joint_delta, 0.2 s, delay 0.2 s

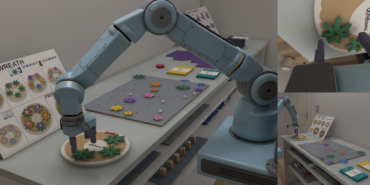R joints -40 50 4 83 -18 54 37, 504 401 51, 0 1 -100, -11 -99 -1, 72. Torso joints 492. Base. Camera -146 1094 563, 49 -81 -34, -86 -51 -3

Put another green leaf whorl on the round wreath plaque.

R578418510631509443457500 B500500500
